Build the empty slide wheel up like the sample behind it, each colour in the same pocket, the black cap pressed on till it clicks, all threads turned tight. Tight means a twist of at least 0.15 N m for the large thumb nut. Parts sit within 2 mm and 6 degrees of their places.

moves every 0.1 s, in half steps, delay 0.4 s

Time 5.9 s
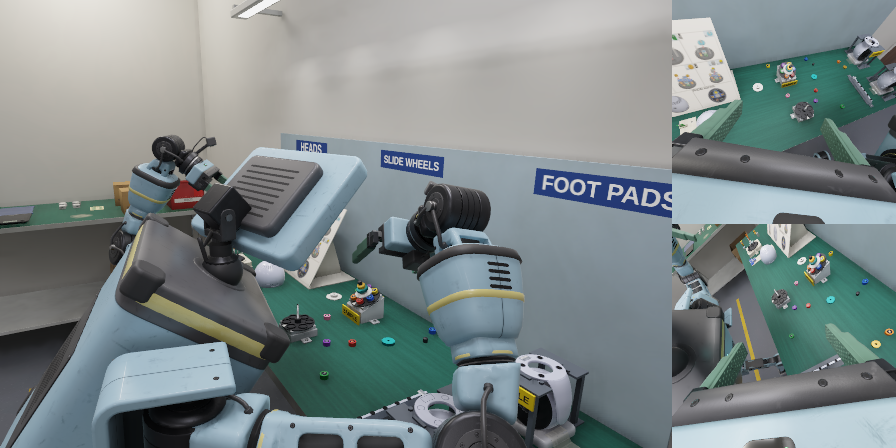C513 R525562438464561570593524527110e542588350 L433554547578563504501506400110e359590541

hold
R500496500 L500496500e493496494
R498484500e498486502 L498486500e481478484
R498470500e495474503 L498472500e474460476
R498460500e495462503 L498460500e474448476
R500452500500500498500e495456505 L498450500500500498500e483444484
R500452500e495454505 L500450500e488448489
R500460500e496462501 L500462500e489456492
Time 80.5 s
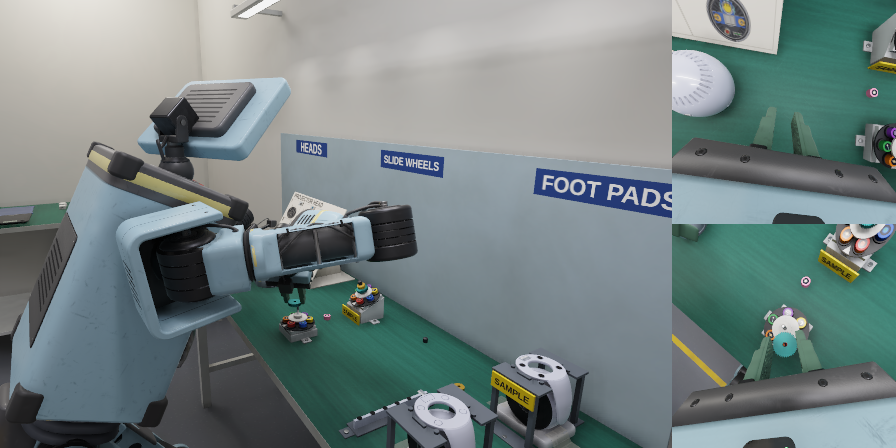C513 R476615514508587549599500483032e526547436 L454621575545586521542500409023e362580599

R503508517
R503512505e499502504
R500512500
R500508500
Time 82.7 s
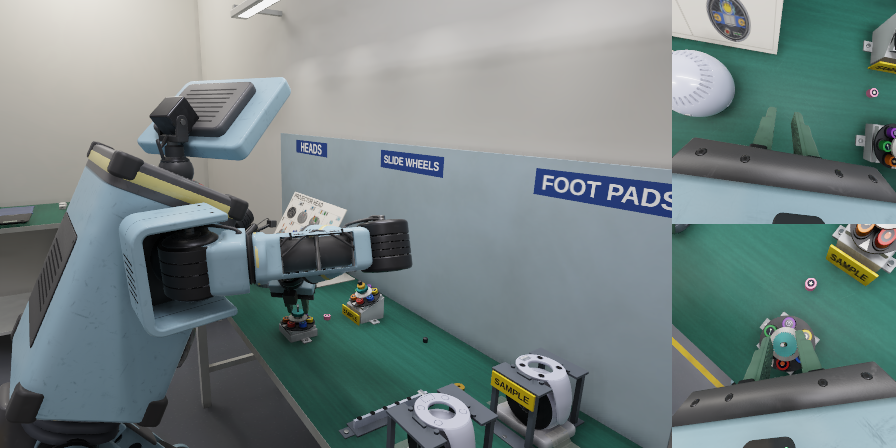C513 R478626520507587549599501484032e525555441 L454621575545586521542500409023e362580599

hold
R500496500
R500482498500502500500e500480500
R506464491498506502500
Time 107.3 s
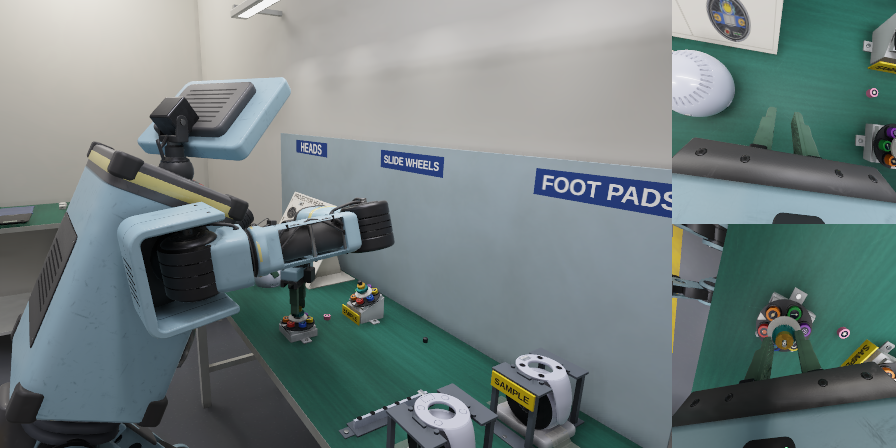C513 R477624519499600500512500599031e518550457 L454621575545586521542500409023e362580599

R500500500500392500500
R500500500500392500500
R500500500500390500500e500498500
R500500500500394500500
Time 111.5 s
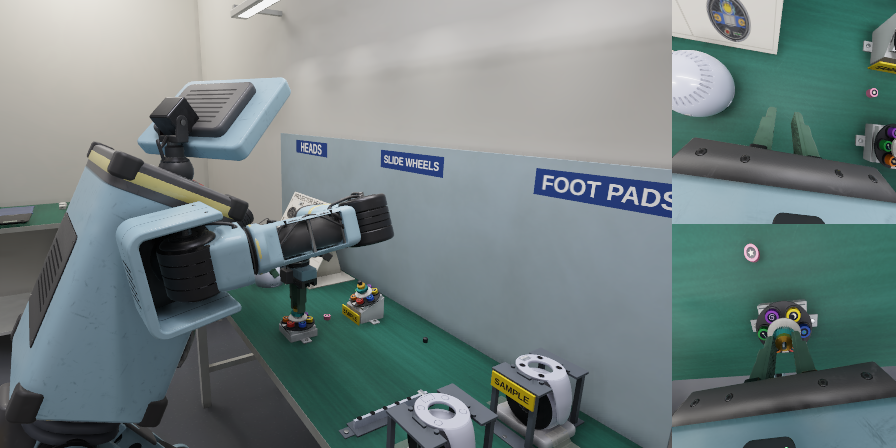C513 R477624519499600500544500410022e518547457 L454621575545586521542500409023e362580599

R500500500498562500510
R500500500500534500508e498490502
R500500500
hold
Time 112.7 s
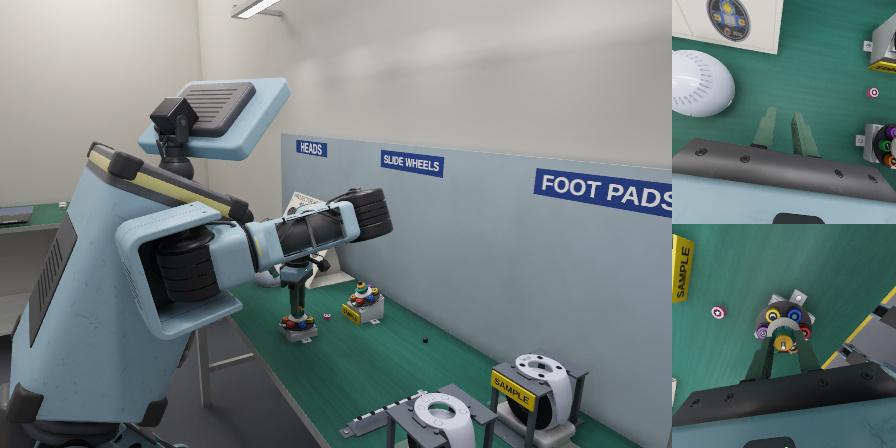C513 R477624519500600499489499401030e517545458 L454621575545586521542500409023e362580599

R500500500500392500500
R500500500500390500500
R500502500500390500500
R500500500500392500500
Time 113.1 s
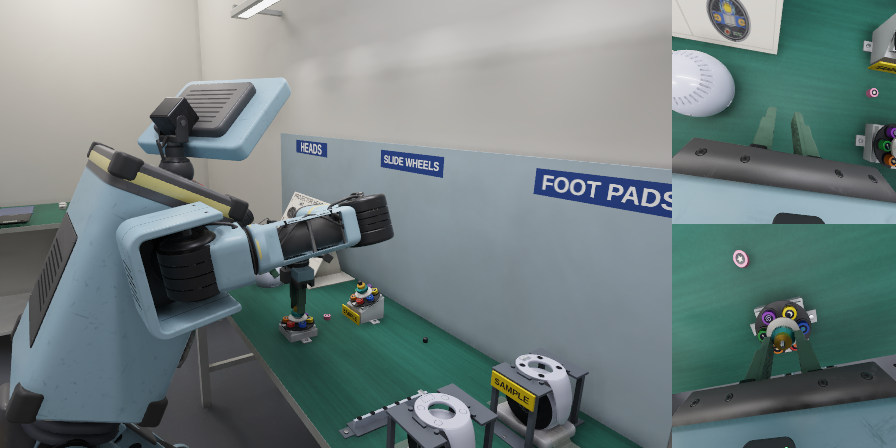C513 R477624519499600500566500425030e518547457 L454621575545586521543500409023e362580599

R500500500500390500500
R500500500500390500500e500498500
R500500500500390500500
R500500500500390500500
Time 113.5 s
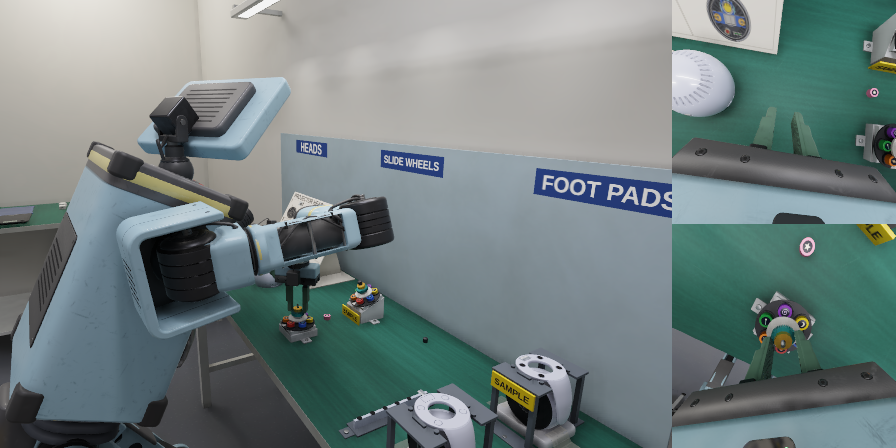C513 R477624519499600500600501498030e518549457 L454621575545587521543500409023e362580599

R500500500500392500500
R500500500500392500500
R500500500500390500500
R500500500500390500500e500498500
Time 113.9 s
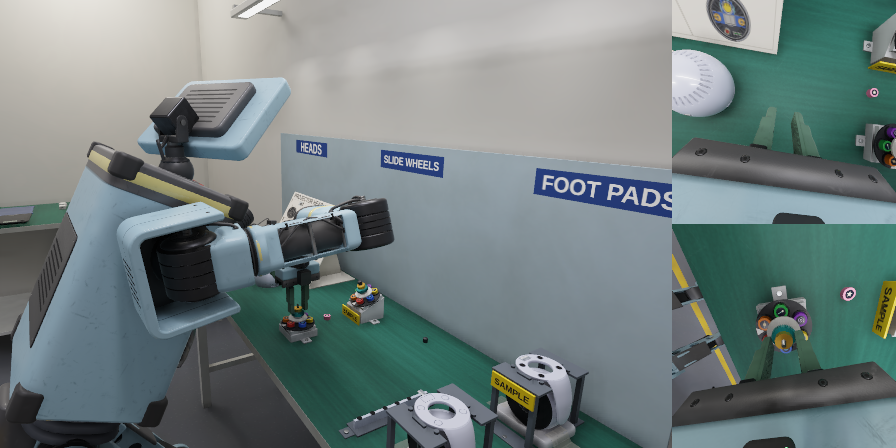C513 R477624519499600499568501573030e518549457 L454621575545586521543500409023e362580599

R500500500500390500500
R500500500500392500500
R500500500500392500500
R500500500500390500500
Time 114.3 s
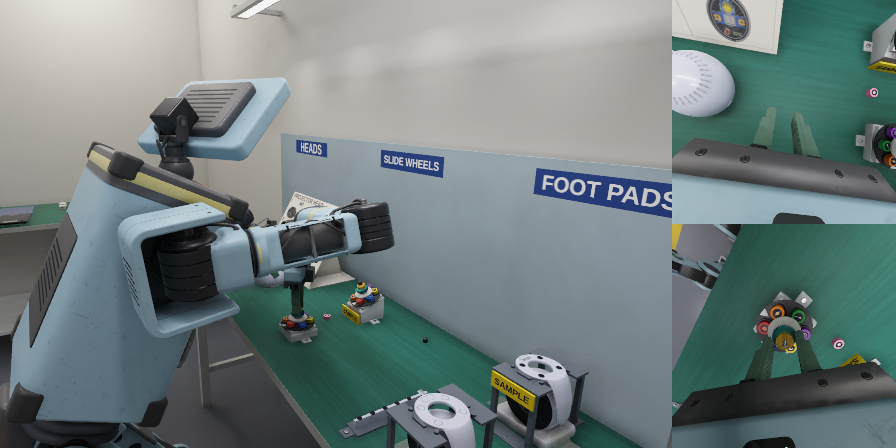C513 R477624519499600500492500600030e518550457 L454621575545586521542500409023e362580599

R500500500500390500500
R500500500500392500500e500498500
R500500500500394500500
R500500500500414500500
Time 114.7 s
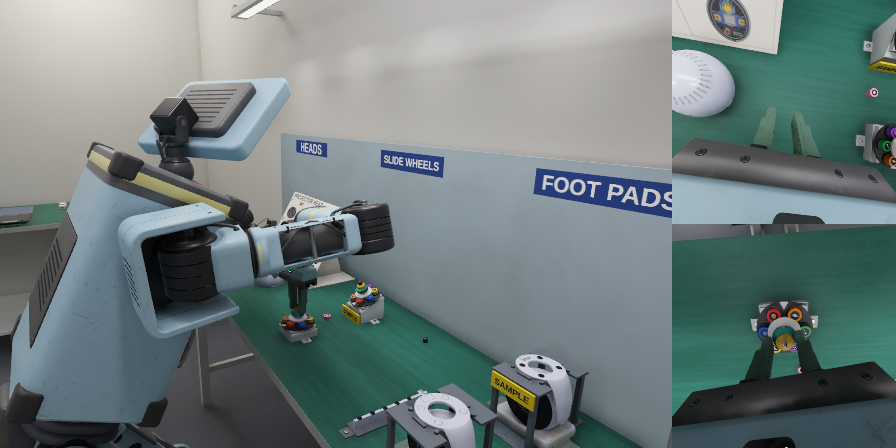C513 R477624519499600500421499561030e519551457 L454621575545586521542500409023e362580599

R500500500500438500500
R500500500500466498500
hold
hold
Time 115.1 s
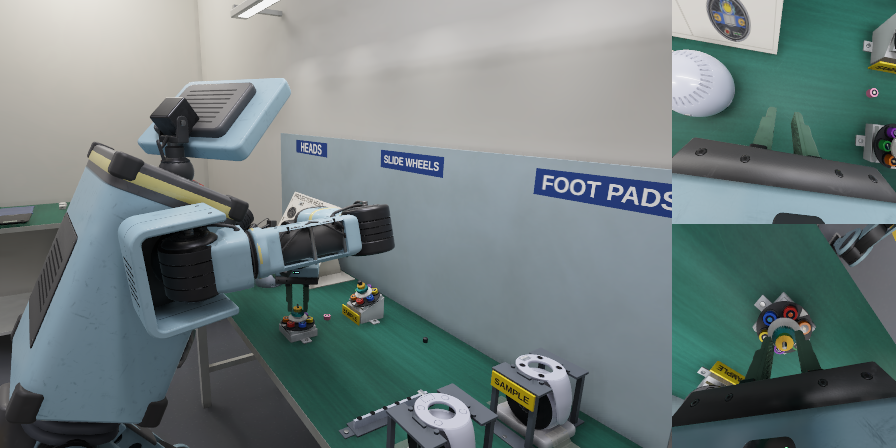C513 R477624519499600499401499486030e519552456 L454621575545586521543500409023e362580599

R500500500500500500469
hold
hold
hold
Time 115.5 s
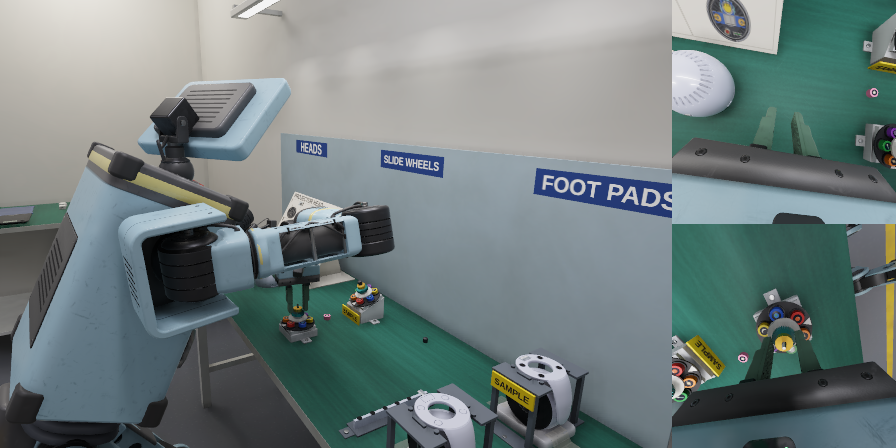C513 R477624519500600500406500465030e519552457 L454621575545586521543500409023e362580599

hold
hold
R500500500500546500500
R500500500500594500500e497496504
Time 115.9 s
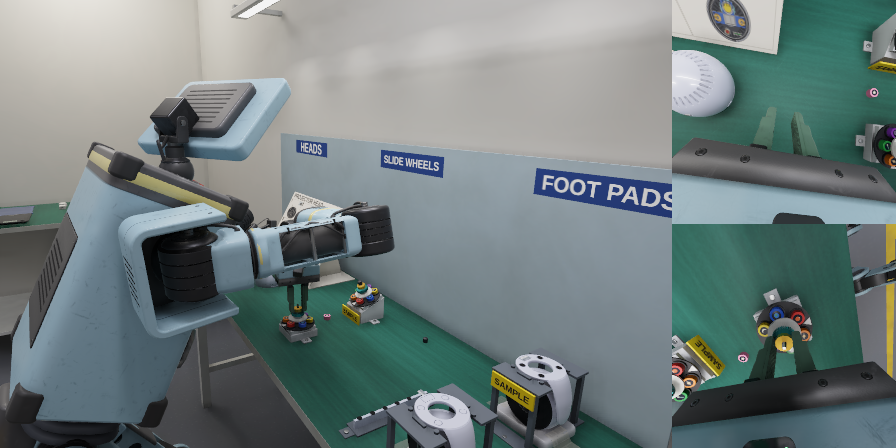C513 R477624519500600500406500465023e519552457 L454621575545586521543500409023e362580599

R500500500500608500500
R500500500500608500500
R500500500500610500500e500494500
R502500500500610500500
R502500500500610500500
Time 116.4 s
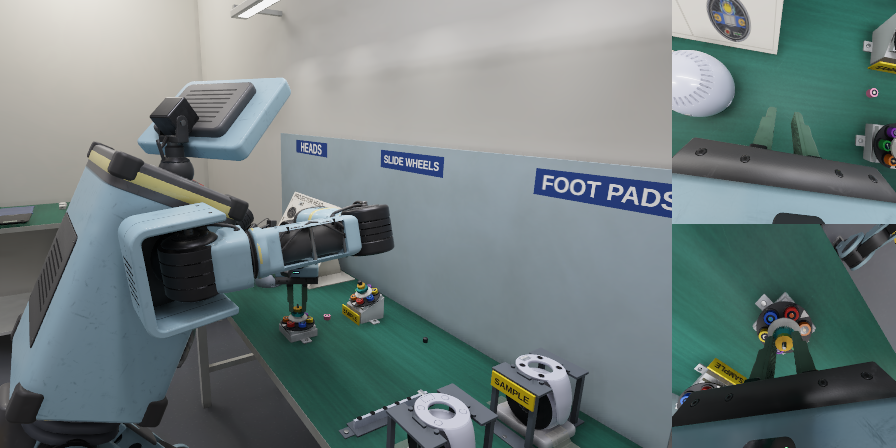C513 R477624519500600499402500519023e518551457 L454621575545586521543500409023e362580599

R502500500500610500500e500492498
R502500498500610500500
R502500498500610498500
R502502498500608498500
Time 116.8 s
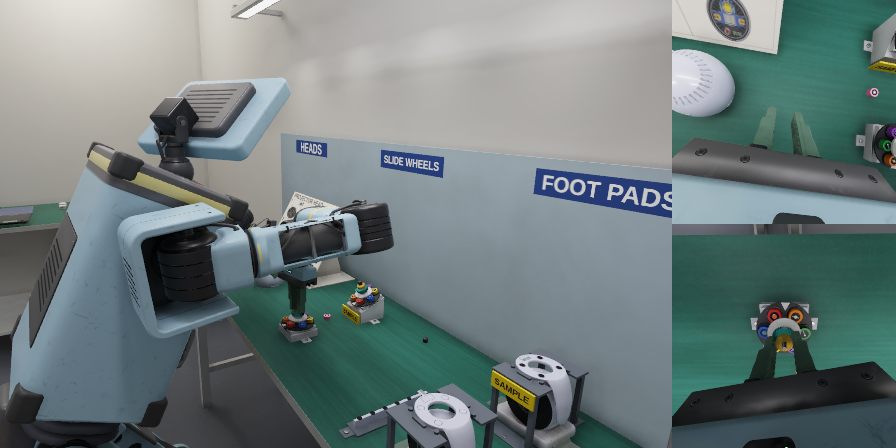C513 R477624519499600499449500586023e518551457 L454621575545586521543500409023e362580599

R502502498498608500500e500496500
R502502498498610500500
R502502498498610500500
R503502496500610500500e500492498
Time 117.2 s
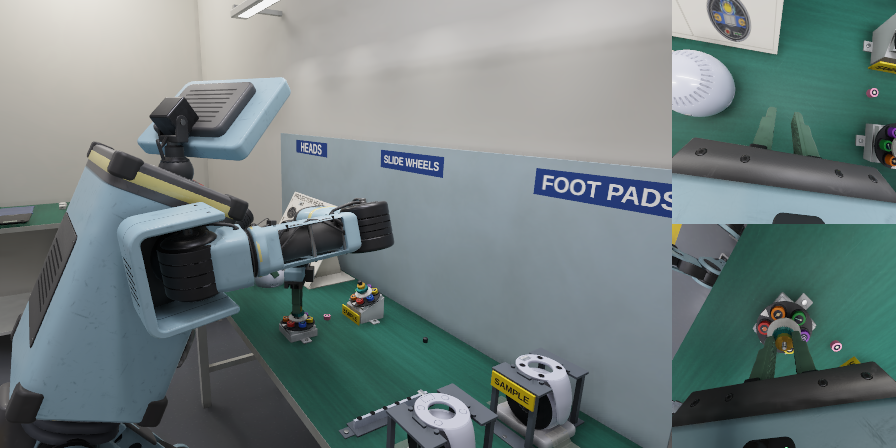C513 R477624519499600500529500596023e518550457 L454621575545586521543500409023e362580599

R501502496500610498500
R501502496498608498500
R501502496498608500500
R501502496498610500500e497494504
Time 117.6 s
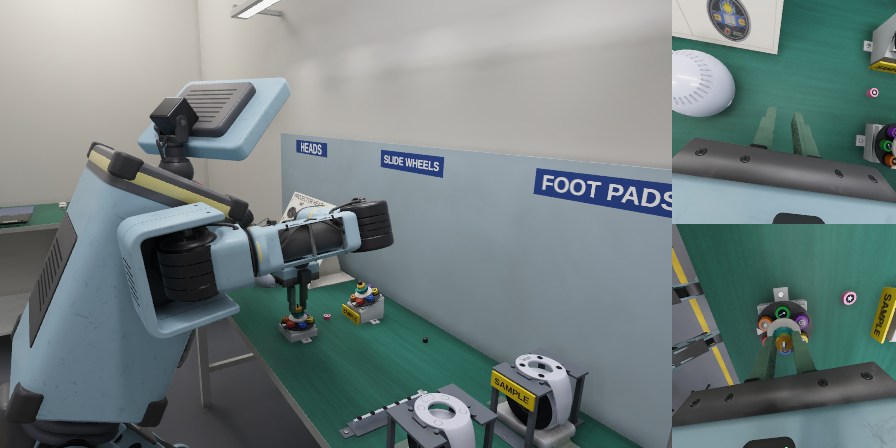C513 R477624519498600500590501543023e518549457 L454621575545586521543500409023e362580599

R501502496498610500500
R500502498498608500500e498488502
R500502498500608500500
R500502498498610500500
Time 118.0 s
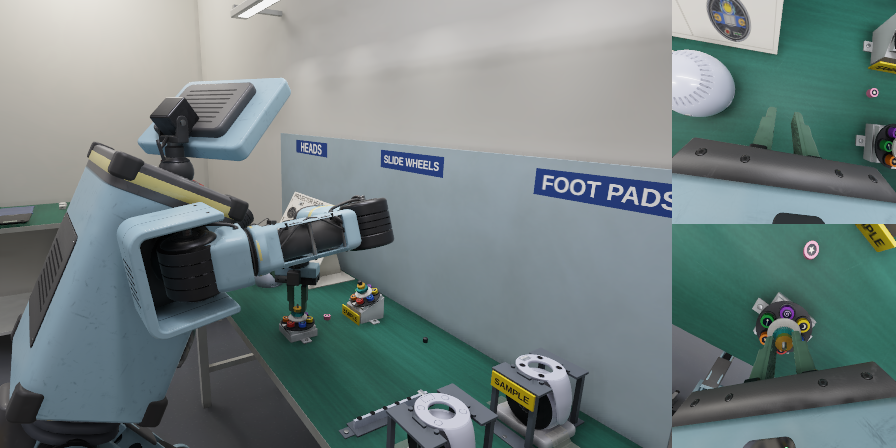C513 R477624519499600500593501462023e518548457 L454621575545586521542500409023e362580599

R498502498498610500500
R498502498498610500500e497492504
R498500498500604500500
R498500498500586500500
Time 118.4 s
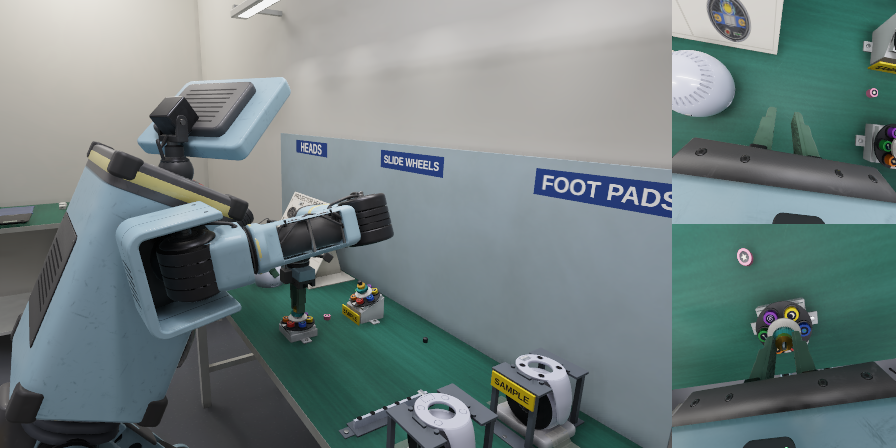C513 R477624519499600500535500406023e517547458 L454621575545586521543500409023e362580599

R498500498500562500510
R500500500500534500508
hold
R500500500
